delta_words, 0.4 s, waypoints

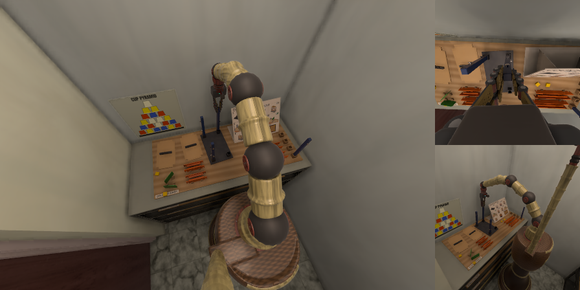R 7 744 771, -1 100 0, 94 1 34, 19. Base. Camera 1054, 0 85 53, 100 0 0

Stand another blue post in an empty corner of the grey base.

R down 3 away 1 tipaway 0 close 19 B501501500
